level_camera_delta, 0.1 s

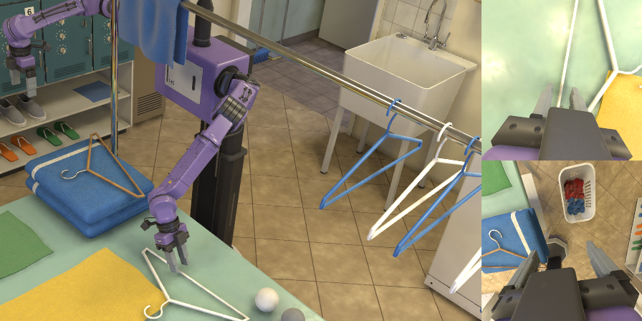R -620 1014 1845, 0 100 0, -71 0 70, 94. L -36 1303 1360, 32 91 -25, -62 0 -78, 35. Camera 1335, 6 55 83, 99 -11 0

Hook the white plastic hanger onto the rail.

R500500500 L500507500500500500500
